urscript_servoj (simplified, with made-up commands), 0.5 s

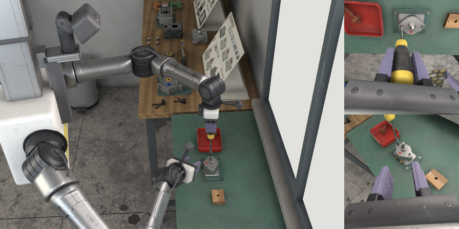R joints 45 54 -61 125 37 -36 -150, 509 -135 158, 64 64 -43, 71 -71 1, 36. L joints 90 8 -89 65 90 -91 -143, 619 2 204, 0 0 -100, -34 -94 0, 29. Torso joints 361. Base. Camera 249 -1225 1280, 14 77 -62, 98 -21 -4
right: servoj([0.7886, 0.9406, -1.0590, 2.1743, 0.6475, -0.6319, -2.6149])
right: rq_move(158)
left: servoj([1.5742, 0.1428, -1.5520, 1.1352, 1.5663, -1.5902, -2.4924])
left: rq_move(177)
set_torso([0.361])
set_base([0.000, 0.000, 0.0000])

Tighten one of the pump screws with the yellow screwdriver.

right: servoj([0.7882, 0.9402, -1.0587, 2.1749, 0.6467, -0.6325, -2.6141])
left: servoj([1.5738, 0.1362, -1.5312, 1.1209, 1.5595, -1.6050, -2.1030])
left: rq_move(255)
set_base([0.000, 0.000, -0.0001])
